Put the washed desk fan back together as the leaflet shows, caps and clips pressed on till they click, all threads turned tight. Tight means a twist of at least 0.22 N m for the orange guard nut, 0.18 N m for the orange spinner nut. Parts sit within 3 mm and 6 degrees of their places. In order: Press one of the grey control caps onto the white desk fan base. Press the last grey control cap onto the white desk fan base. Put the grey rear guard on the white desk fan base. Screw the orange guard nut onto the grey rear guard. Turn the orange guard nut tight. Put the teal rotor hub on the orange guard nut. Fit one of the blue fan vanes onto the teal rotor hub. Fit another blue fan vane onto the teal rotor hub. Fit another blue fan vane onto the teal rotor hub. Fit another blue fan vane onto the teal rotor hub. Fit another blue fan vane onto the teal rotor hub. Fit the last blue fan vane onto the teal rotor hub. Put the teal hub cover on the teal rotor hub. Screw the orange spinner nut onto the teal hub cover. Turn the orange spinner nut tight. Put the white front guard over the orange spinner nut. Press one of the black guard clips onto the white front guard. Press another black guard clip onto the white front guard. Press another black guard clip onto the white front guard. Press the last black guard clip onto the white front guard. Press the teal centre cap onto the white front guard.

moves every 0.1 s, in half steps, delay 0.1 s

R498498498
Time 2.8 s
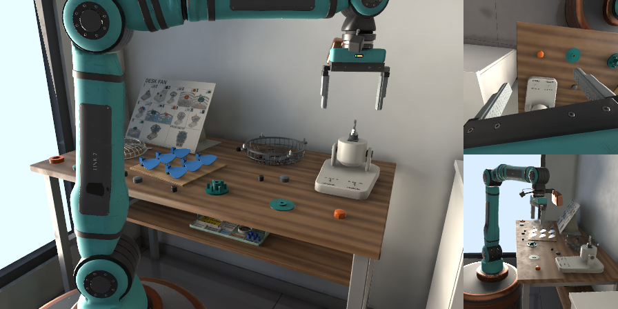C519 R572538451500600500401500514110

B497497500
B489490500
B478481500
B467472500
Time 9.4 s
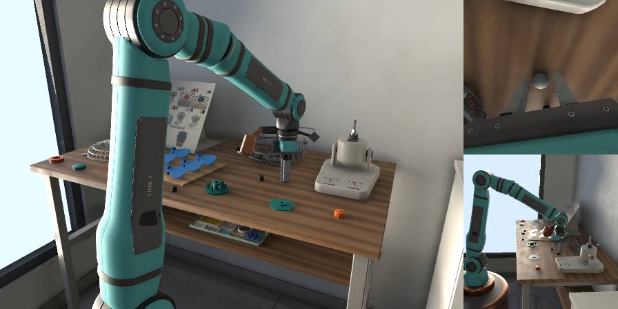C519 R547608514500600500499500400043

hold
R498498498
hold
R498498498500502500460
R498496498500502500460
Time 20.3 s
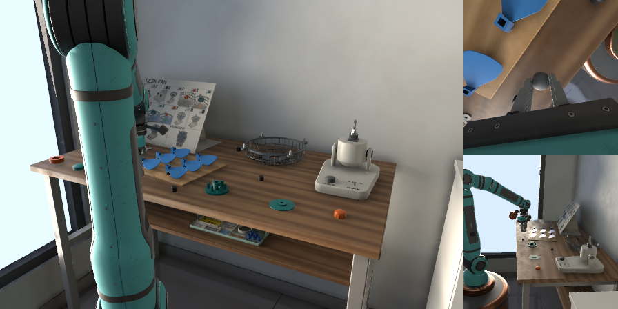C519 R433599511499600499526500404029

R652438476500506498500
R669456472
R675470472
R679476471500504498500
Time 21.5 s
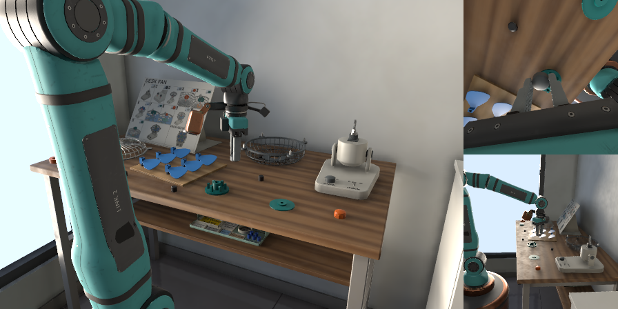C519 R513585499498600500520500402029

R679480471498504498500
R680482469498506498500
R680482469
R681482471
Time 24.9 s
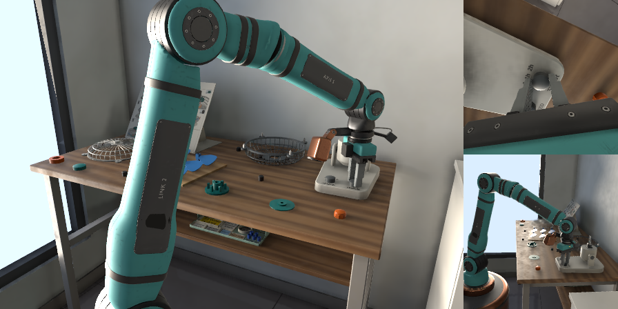C519 R594601487500600500513500401029

R496510497
R496500497
R496496497
hold
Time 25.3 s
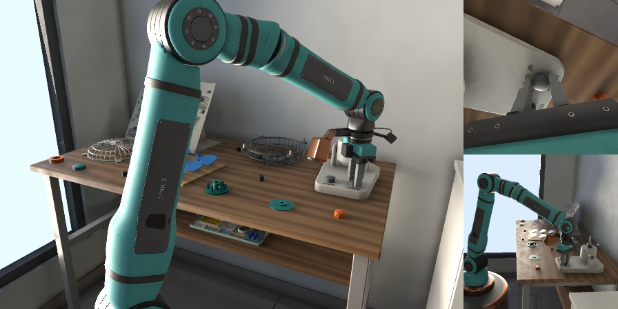C519 R594601487500600500513500401029

hold
hold
R496494497
hold
R496492497
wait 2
R496492497500500500510
R496492497500500500507
hold
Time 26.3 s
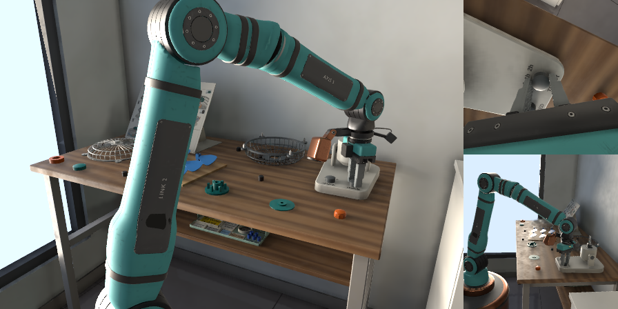C519 R593600487500600500513500401036

hold
R500486500
R498462500
R484438514502506500500
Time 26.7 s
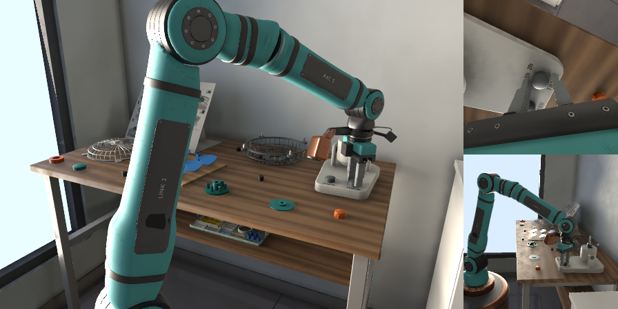C519 R594599487500600500513500401036

R457420539504512501500
R426420569508518501500
R401434592508522501500
R387452608508522501500
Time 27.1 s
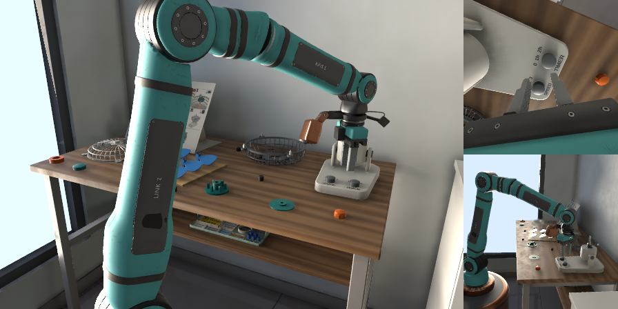C519 R585587496500600502505502400036

R378466617508522501500
R373472621508522501500
R371476620510522499500
R371478620510522499500
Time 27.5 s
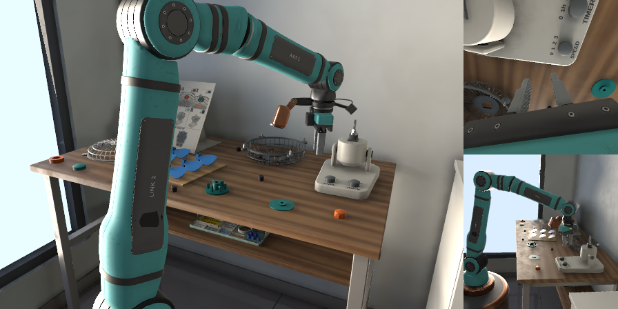C519 R566583515501600506493506400036

R371480620510522499500
R373484621508522499500
R373492621508522499500
R392508601508518499500
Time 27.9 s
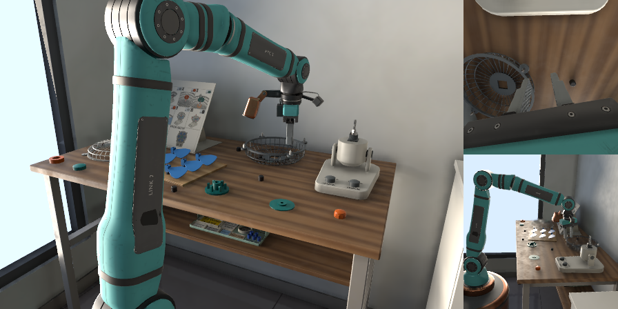C519 R546580534503599510481510402036

R424530569508514501500
R459538537506510501500
R482530514
hold
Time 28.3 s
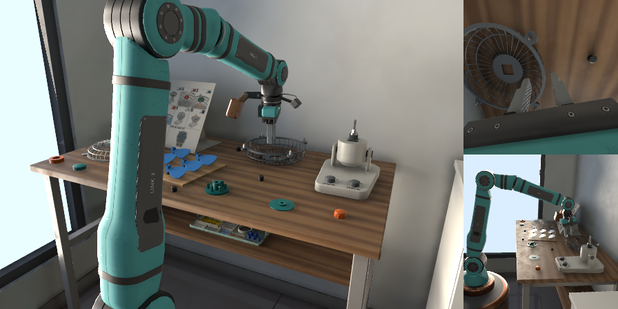C519 R537585542504599513474513404036

hold
R498498500
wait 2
R500514500500500500492
R500532500
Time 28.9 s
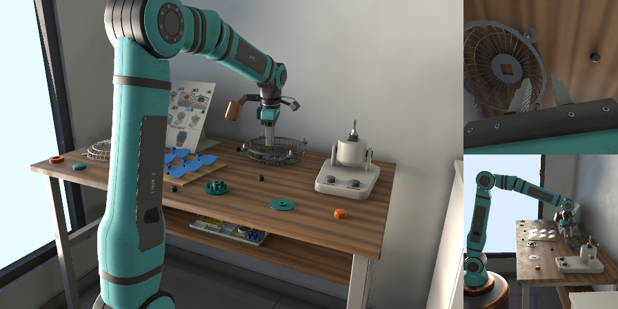C519 R537586543503599513474514404036

R502552502
R500560500
R500556500
R498546498
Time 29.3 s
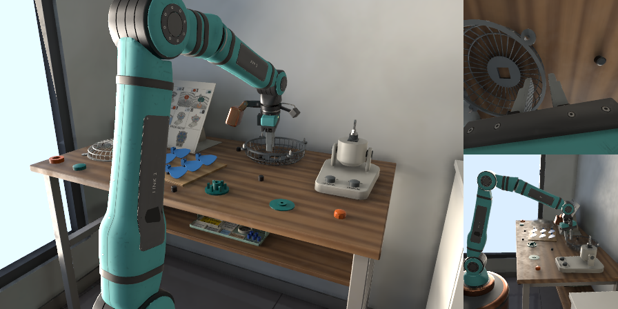C519 R537594543503599513474513404028

R498528498
R498514498
hold
hold
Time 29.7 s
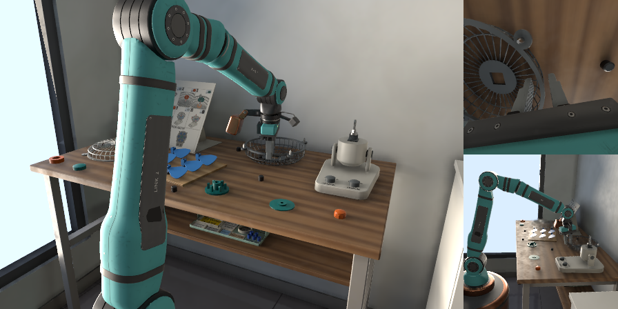C519 R537599543503599513474513404028

hold
hold
R498496500500500500472
hold
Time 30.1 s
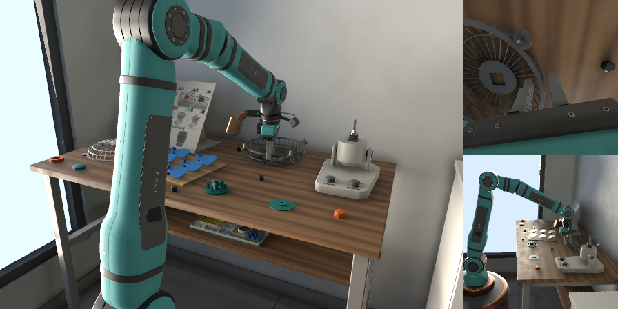C519 R537599543503599513474513404015

hold
hold
R498484498
R498462498
R498422500
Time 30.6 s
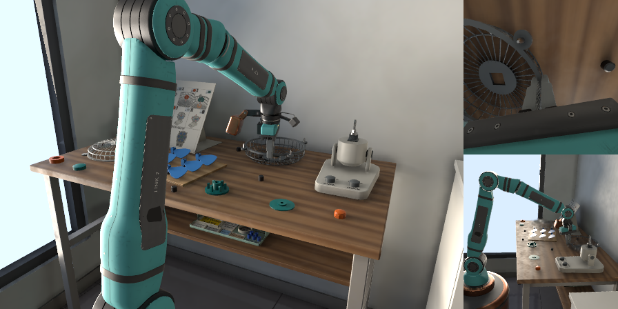C519 R537598543503599512474513404005

R498382500
R498350498
R500330498
R509324489
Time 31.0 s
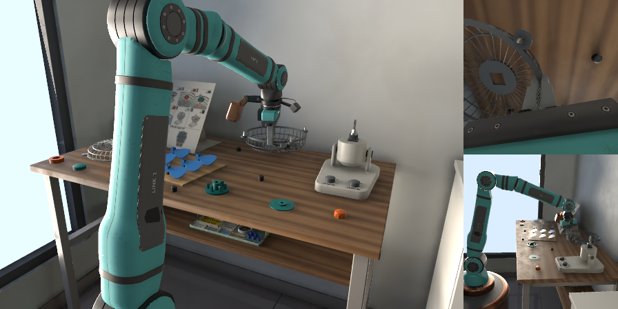C519 R537581543503599512474513404005

R523324479
R545338462
R572358441
R597388420
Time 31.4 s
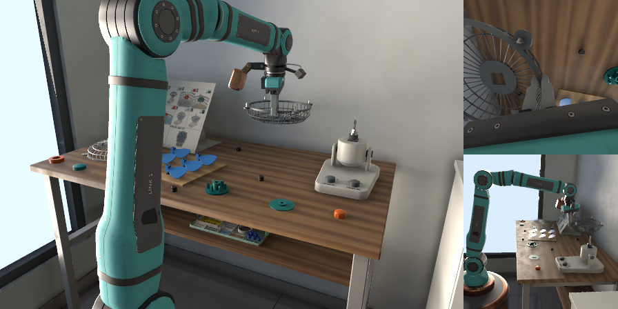C519 R542554540503599513474513404005

R615422404
R627448396
R633468390
R638478389500500498500
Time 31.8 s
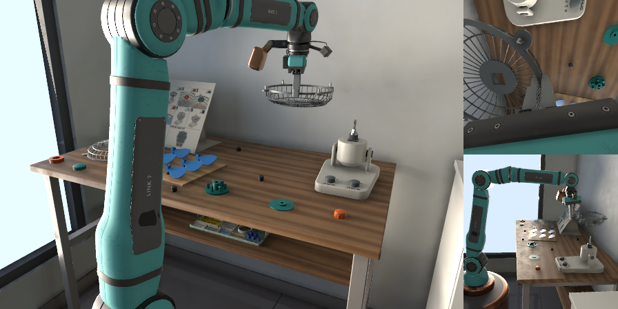C519 R560542526503599513474513404005

R638484387
R638488387
R638494389
R615510404
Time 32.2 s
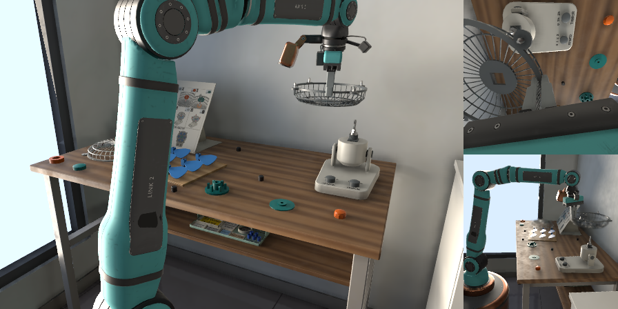C519 R582539508503599513474513404005

R581532434
R543540463
R516532484
hold
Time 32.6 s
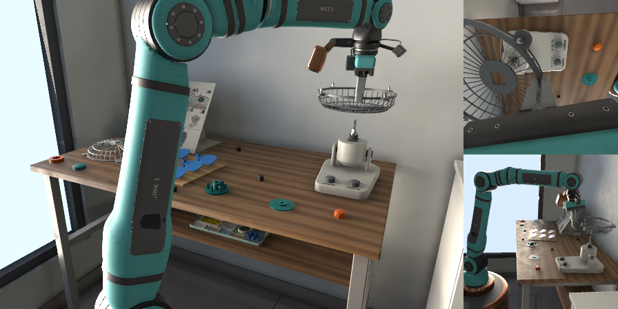C519 R595544498503599512474513404005

hold
hold
hold
R500520500
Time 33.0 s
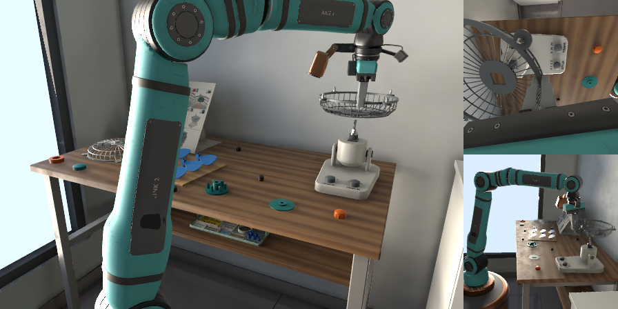C519 R595545498503599512474513404005

R500542500502500498500
R500566500
R500578500
R498582500
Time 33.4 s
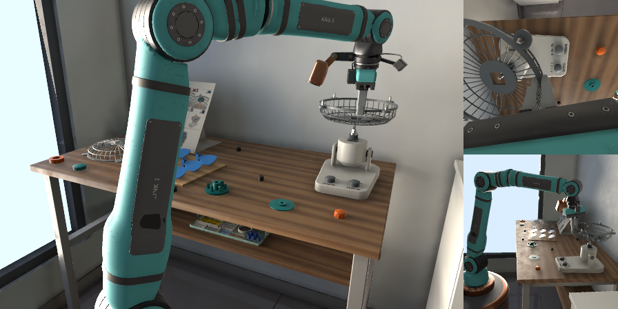C519 R595554498504599513474513404005

R498580500
R498566500
R496550497
R496528497
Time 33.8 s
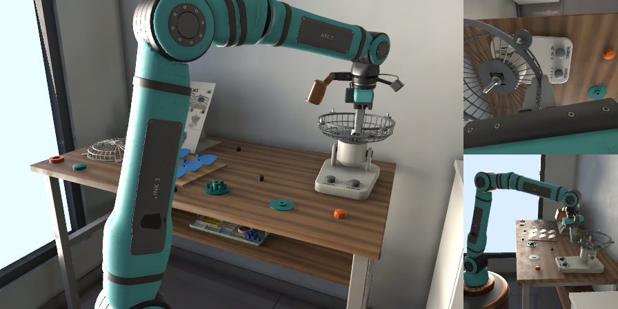C519 R595567498504599513474513404005

hold
hold
hold
R498498498500500500540
